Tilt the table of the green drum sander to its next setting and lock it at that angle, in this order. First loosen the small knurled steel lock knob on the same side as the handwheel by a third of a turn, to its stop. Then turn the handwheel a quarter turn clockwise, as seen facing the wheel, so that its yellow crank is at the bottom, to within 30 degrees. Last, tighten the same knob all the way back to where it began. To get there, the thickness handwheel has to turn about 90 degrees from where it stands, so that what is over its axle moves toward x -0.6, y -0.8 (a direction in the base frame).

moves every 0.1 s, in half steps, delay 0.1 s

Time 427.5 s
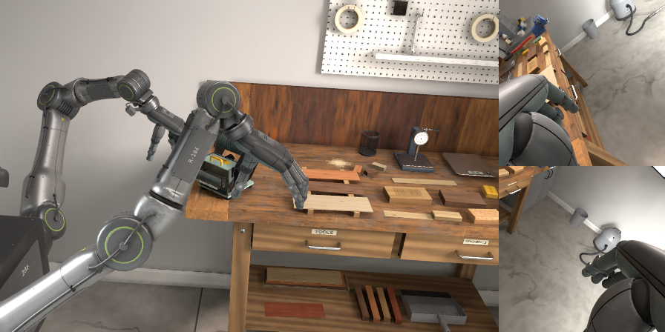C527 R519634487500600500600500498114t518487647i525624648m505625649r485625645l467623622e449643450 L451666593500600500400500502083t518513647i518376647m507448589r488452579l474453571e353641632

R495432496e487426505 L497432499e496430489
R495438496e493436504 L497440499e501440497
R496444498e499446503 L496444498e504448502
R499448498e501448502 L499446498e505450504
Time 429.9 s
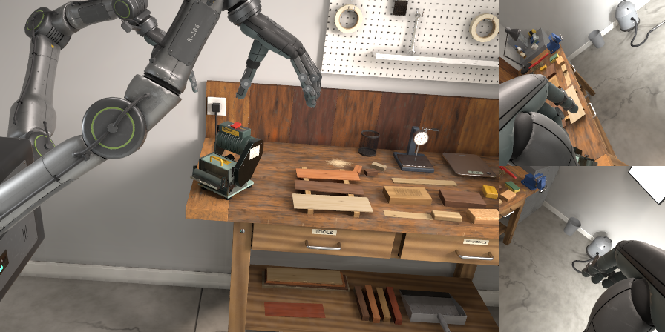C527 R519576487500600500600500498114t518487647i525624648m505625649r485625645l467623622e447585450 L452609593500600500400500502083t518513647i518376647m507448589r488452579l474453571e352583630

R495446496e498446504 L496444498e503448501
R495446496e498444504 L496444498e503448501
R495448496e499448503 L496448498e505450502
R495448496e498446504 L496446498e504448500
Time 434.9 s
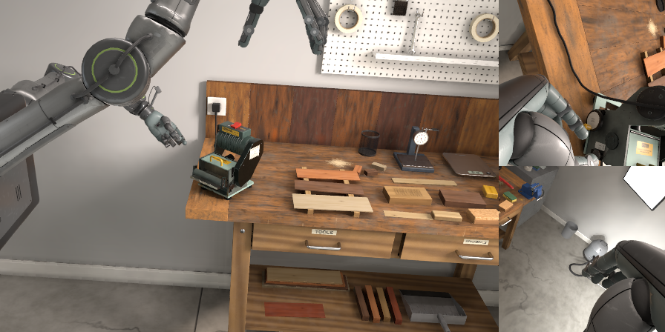C527 R519552487500600500600500498114t518487647i525624648m505625649r485625645l467623622e450561449 L446695687564521426458429444011t518465648i518424649m507448588r488452579l475453571e348631651

L515578453480472497500
L519572448480474497500
L524566441482474496500
L527558439482476496500
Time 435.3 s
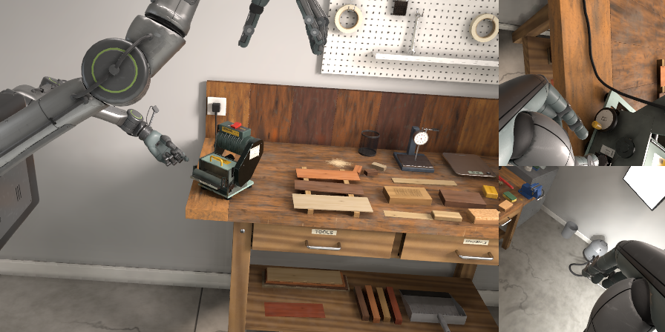C527 R519552487500600500600500498114t518487647i525624648m505625649r485625645l467623622e450561449 L450709680575511435466422447011t518465648i518424649m507448588r488452579l475453571e343642649

L520538450487482498500
L511518471
hold
hold
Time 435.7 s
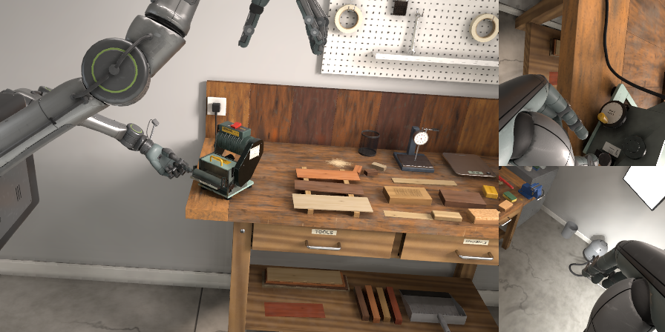C527 R519552487500600500600500498114t518487647i525624648m505625649r485625645l467623622e450561449 L454715673581506442470419449011t518465648i518424649m507448588r488452579l475453571e339649646

hold
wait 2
L495494496
hold
L495494496
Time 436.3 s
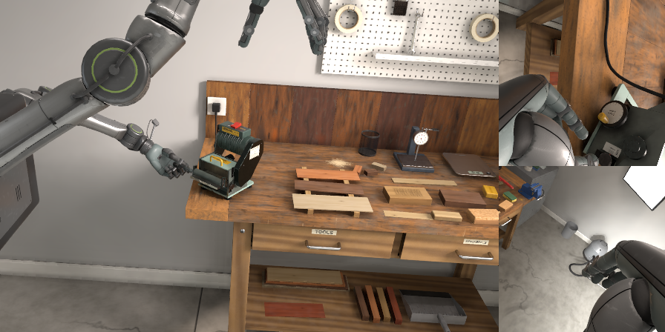C527 R519552487500600500600500498114t518487647i525624648m505625649r485625645l467623622e450561449 L454715673581506442470419449011t518465648i518424649m507448588r488452579l475453571e339649646

hold
hold
L513490483504500495500
L531486469509500492500
L542486460514500488500
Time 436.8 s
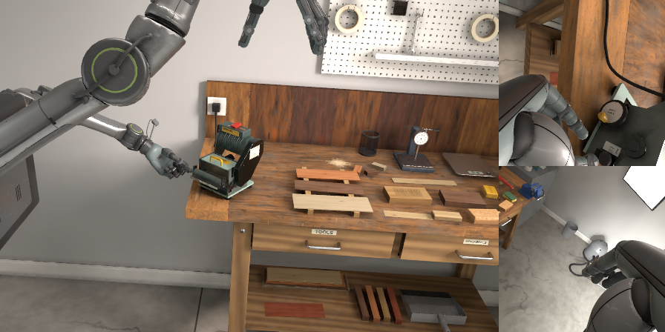C527 R519552487500600500600500498114t518487647i525624648m505625649r485625645l467623622e450561449 L454715672582506442470420449011t518465648i518424649m507448588r488452579l475453571e339649647

L539492464518500487500
L530496472513500490500
L520496479
L511496487
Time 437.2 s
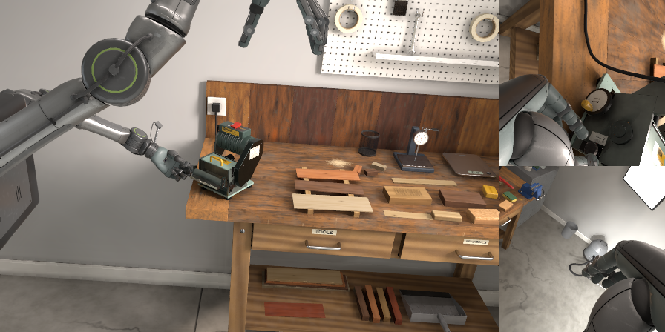C527 R519552487500600500600500498114t518487647i525624648m505625649r485625645l467623622e450561449 L461714667582506443465426442011t518465648i518424649m507448588r488452579l475453571e340652646

hold
L500496496
hold
hold
Lt500497500i500503500
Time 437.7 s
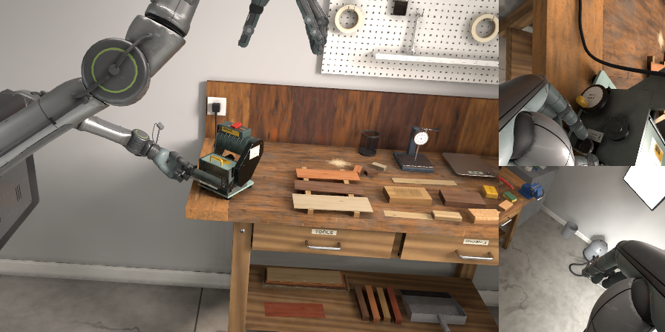C527 R519552487500600500600500498114t518487647i525624648m505625649r485625645l467623622e450561449 L463714665582505443464427442011t518465648i518424649m507448588r488452579l475453571e340653646

L499498498499500498500t500496500i500504500
Li500502500
Lt500496500i499499500
hold
Lt501494498i501508498r500500499
Lt502480493i504523492m500500497r500500497l500500497
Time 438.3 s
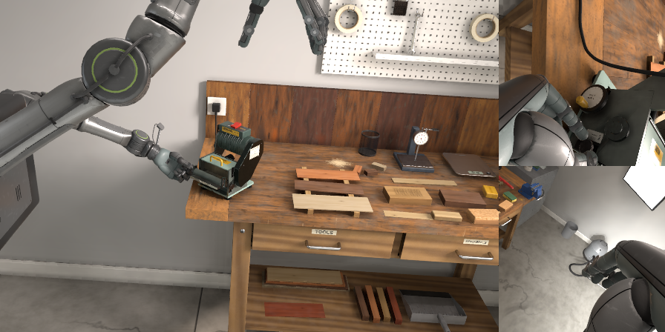C527 R519552487500600500600500498114t518487647i525624648m505625649r485625645l467623622e450561449 L463714665582505443464427442006t518460648i518425649m507448588r488452579l475453571e340654645

L498498497t504467485i507535484m500500496r500500496l501500497
L500496496t504465484i507537482m500500496l501499497
L501496493t504464484m500500496r500500497l501499497
L506496490t503474488i506527486m500500496r500500497l501499497
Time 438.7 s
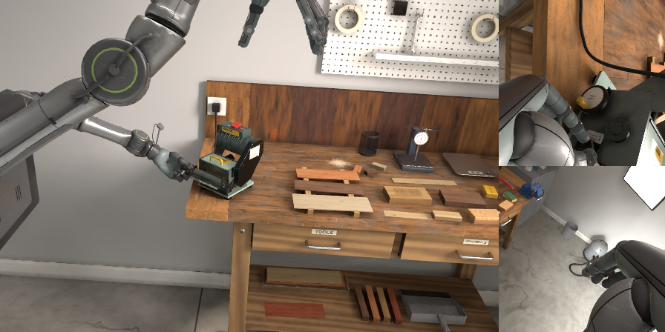C527 R519552487500600500600500498114t518487647i525624648m505625649r485625645l467623622e450561449 L462714666582505443464427442000t519452645i520435647m507448584r488452575l475453568e340654645

R499500494 L507496489t503473487i506528485m500500496r500500497
L509496488t503473486i506529484m500500496r500499497l500500497
Lm500500496r500499497
hold
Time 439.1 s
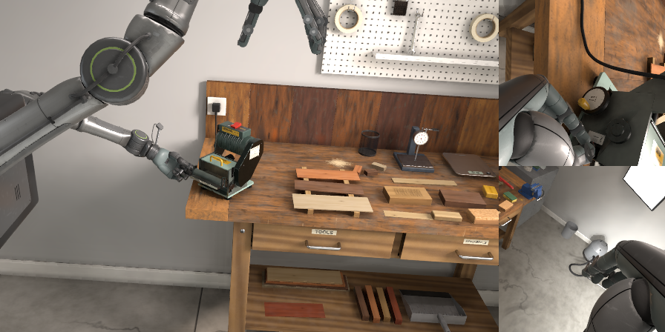C527 R519552487500600500600500498114t518487647i525624648m505625649r485625645l467623622e450561449 L462714666582505443464427442000t519451645i520435647m507448580r488452572l475452565e340654645

Lm500500497r500499497l500499498
L510494485
Li506528485m500499498l500499498
L508494486r499499498l500499499
hold
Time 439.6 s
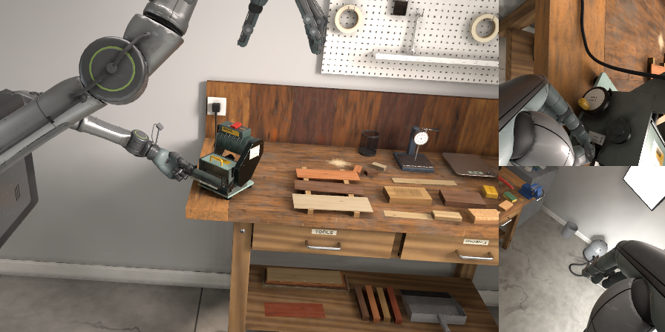C527 R519552487500600500600500498114t518487647i525624648m505625649r485625645l467623622e450561449 L462714666582505443464427442000t519452645i520435647m508447575r488451568l474451561e340654645

hold
Lr500498499
L510494485493504504500
L511494482480506509500
L513494479468508516500
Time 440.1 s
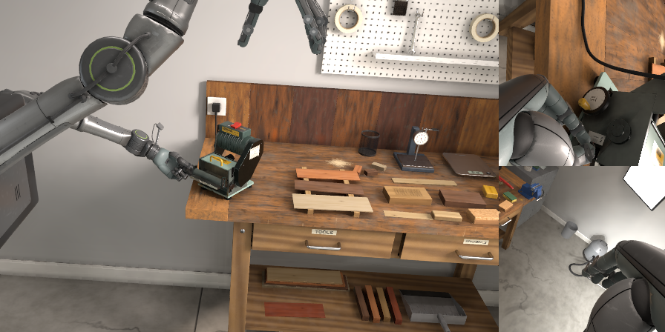C527 R519552487500600500600500498114t518487647i525624648m505625649r485625645l467623622e450561449 L462714666582504443465425444000t519452645i520435647m508446575r488449566l474450561e341654645

L514494476461508520500
R498500492 L513494474457508522500
L512492473456506525500
L512490473458506528500
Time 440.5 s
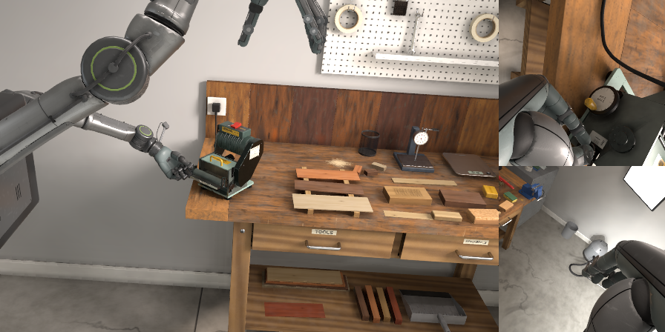C527 R519552488500600500600500498114t518487647i525624648m505625649r485625645l467623622e450561449 L463715667580501441473412462000t516453645i520436647m508446575r488449566l474450561e344653646

L512488473459506530500
R497500490 L512486473461506529500
L512486473460504527500
L512486473466504521500
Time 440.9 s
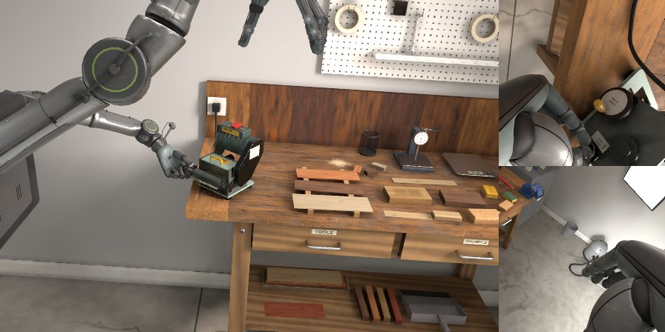C527 R519552488500600500600500498114t518487647i525624648m505625649r485625645l467623622e450561449 L463715666580501440489402483000t514453645i520436647m508446575r488449566l474450561e349653647

L512486473477504513500
hold
hold
hold
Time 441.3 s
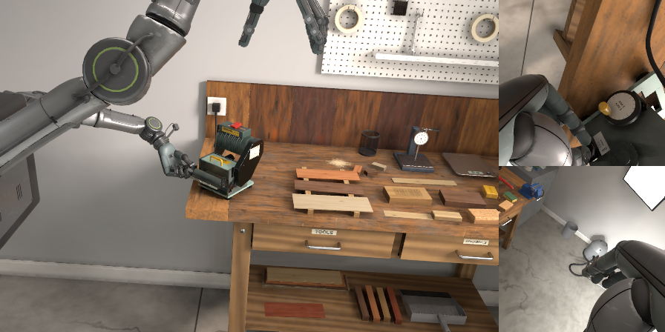C527 R519552488500600500600500498114t518487647i525624648m505625649r485625645l467623622e450561449 L463715666580501440497400494000t513452645i520436647m508446575r488449566l474450561e353654647

L518484467495504503500
L521484465492504507500
R496500489 L522482462485504511500
L523482464480504514500
L524482466473504517500
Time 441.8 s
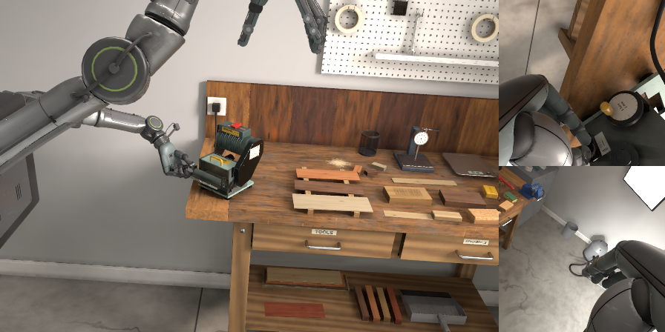C527 R519552488500600500600500498114t518487647i525624648m505625649r485625645l467623622e450561449 L462715666580503440501400497000t513452645i520436647m508447575r488449566l474450561e354654647

L526482465470504519500
L526482465476504514500
hold
hold
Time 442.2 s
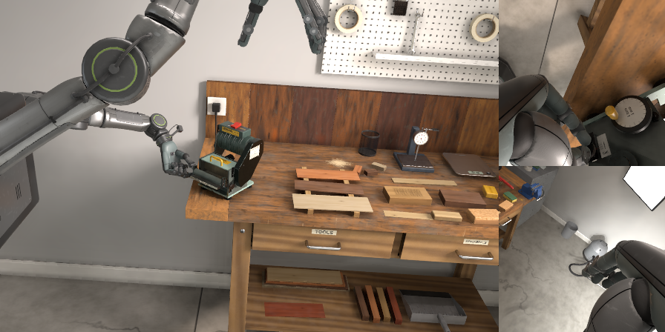C527 R519552488500600500600500498114t518487647i525624648m505625649r485625645l467623622e450561448 L462715666580504440513401511000t513452645i520436647m508447575r488449566l474450561e360656647

hold
hold
L531484469495504496500
L534486467494504497500
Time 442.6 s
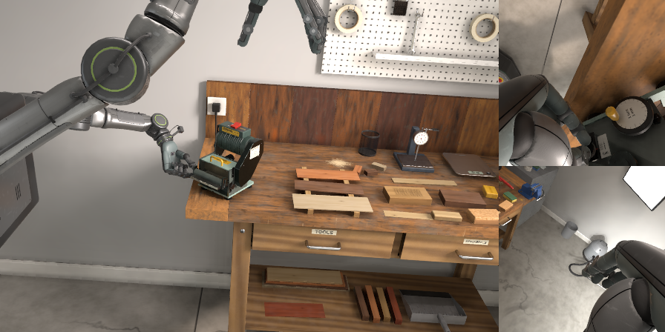C527 R519552488500600500600500498114t518487647i525624648m505625649r485625645l467623622e450561448 L462715666579504439514402512000t513452645i520436647m508447575r488449566l474450561e361657646

L537488468493502499500
L537486468489502501500
L535486469479502512500
L535486469466502521500
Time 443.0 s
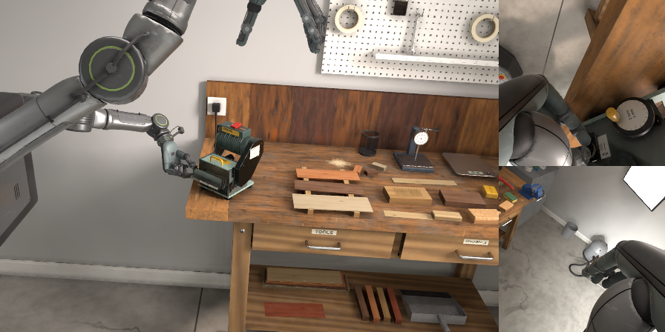C527 R518551488500600500600500498114t518487647i525624648m505625649r485625645l467623622e450561449 L462715666579503439516402515000t512452645i520436646m508447575r488449566l474450561e363658646

L536486470457502529500
L538486469455502530500
L537486468465502520500
hold
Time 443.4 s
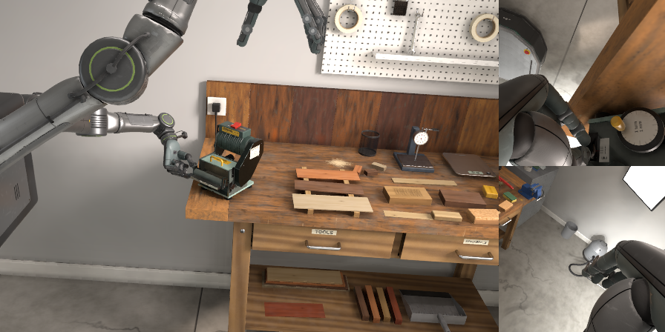C527 R518551487500600500600500498114t518487647i525624648m505625649r485625645l467623622e450561449 L462715666578503438532412536000t512452645i520436646m508447575r488449566l474450561e375661643

L537486468491500500500
hold
hold
L538486469
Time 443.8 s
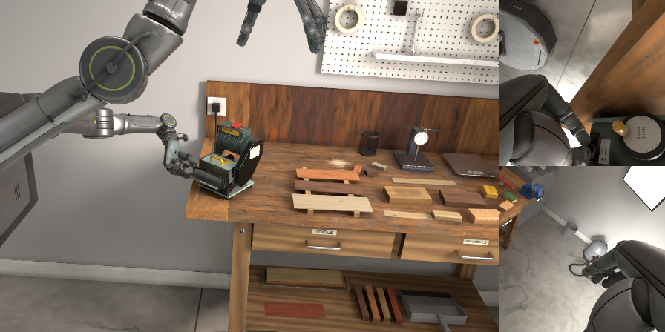C527 R518551488500600500600500498114t518487647i525624648m505625649r485625645l467623622e450561449 L462715665579503438535415541000t513452645i520436646m508447575r488449566l474450561e381662642

hold
hold
hold
L519488485502504499500t509475489i505525488m500500501r500500501
L501490497504506502500t507489496i502511495m500501505r500500504l501502504
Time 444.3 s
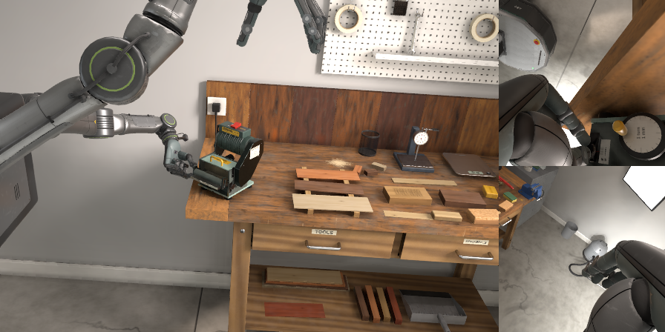C527 R518551488500600500600500498114t518487647i525624648m505625649r485625645l467623622e450561449 L462715665579503438535416541000t513452645i520436646m508447575r488449566l474450561e381662642

L498492501505506504500t505506502i499494501m500503508r500503509l502504506
L497492499t505513503i498489502m500501507r500503510l500502505
L494492501t506515504i498487503l500501503
L491494505501500497500t506518504i498487503m500500503r500501504l500500502
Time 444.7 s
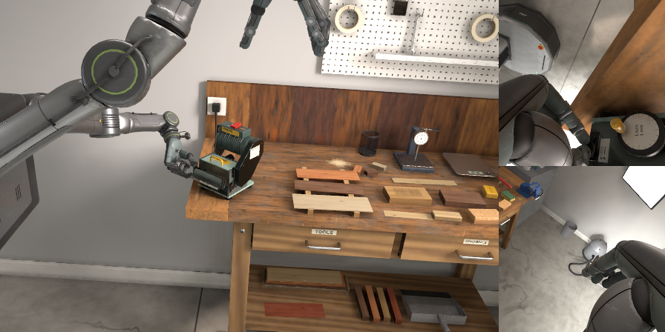C527 R520552485500600500600500497114t518487647i525624648m505625649r485625645l467623622e450561448 L462715666576506436538415537000t514452644i519433647m508449582r488452574l475454566e386660642

L490492506511500491500t505518504i499496501m500500503l501501503
L489494501519500485500t501504501i500501500r500500501l501500502
L489494497528500480500t499497500m500500503l501500502
L492494493532498475500
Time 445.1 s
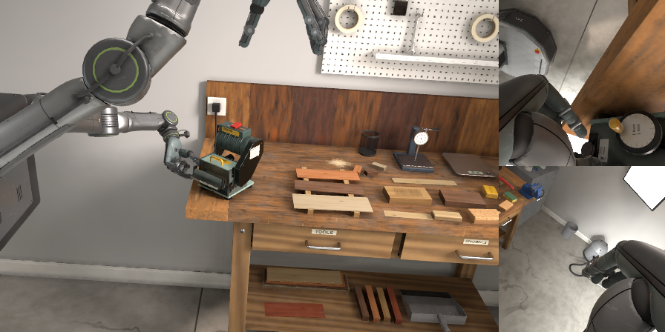C527 R519552488500600500600500498114t518487647i525624648m505625649r485625645l467623622e449561450 L462714667576506436535412533017t520470649i518422650m508449586r488452578l475454569e382660643

L494494494541498467500l500500501
L496494493549498461500t499498500
R499500494 L499494494556500457500
L499494494559500455500
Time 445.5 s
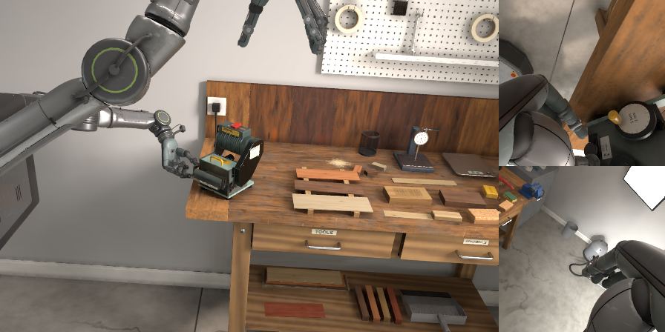C527 R519552487500600500600500498114t518487647i525624648m505625649r485625645l467623622e450561449 L461714667578506437519403513011t518465648i518423649m508449588r488452579l475454570e364657646

L497496495559500453500
L495496496559498453500
L494496497559498453500
L494496497559498455500
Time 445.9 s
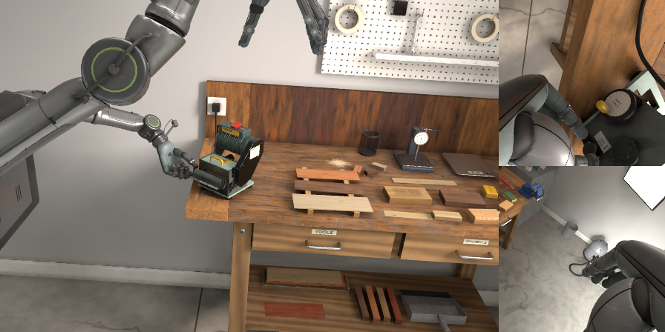C527 R519552487500600500600500498114t518487647i525624648m505625649r485625645l467623622e449561449 L462714667579506439492402480010t518465648i518424649m508449588r488452579l475454570e350651648

L497498495554498458500
L501498493551498460500
L504498491540498468500
L504498491
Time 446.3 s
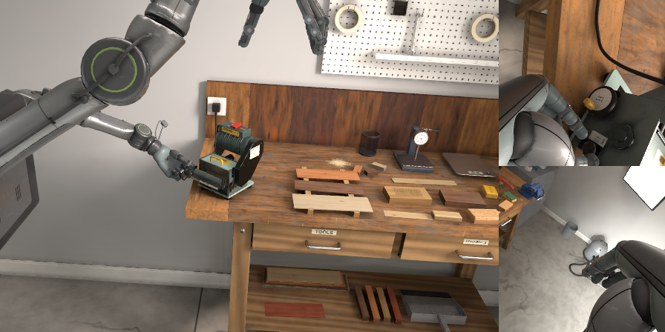C527 R519552487500600500600500498114t518487647i525624648m505625649r485625645l467623622e449561449 L462714666581505441469419450010t518465648i518424649m508449588r488452579l475454570e342651646

hold
hold
L500496496
L498496497
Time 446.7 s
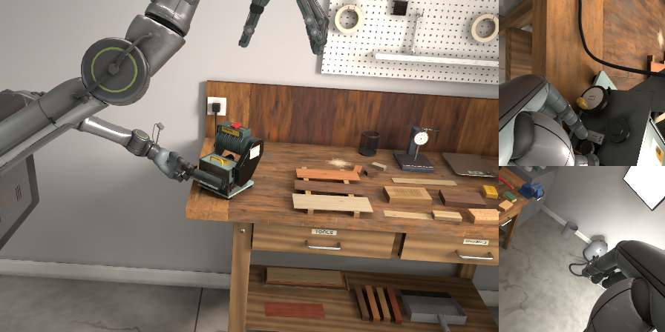C527 R519552487500600500600500498114t518487647i525624648m505625649r485625645l467623622e449561449 L463714665581505442463427442010t518465648i518424649m508449588r488452579l475454570e341654645

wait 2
L495498496503498498500t500497500i500502500
L495498496507498496500t500494500i501505500
L497498495509498495500i501506500
L498496497506498494500t500497500i501506500
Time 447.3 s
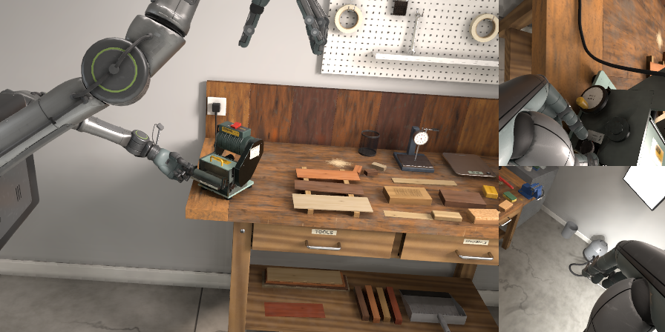C527 R519552487500600500600500498114t518487647i525624648m505625649r485625645l467623622e450561449 L463714665582505443463428441007t518462648i518425649m508449588r488452579l475454570e340654645

L498496497504500495500t500497499i500502499
Lt501483494i502515494m499500499r500500498l500499499
L498496497502500499500t503469487i505528487m500500496r500500496l501499497
L500496496t504460481i507537481
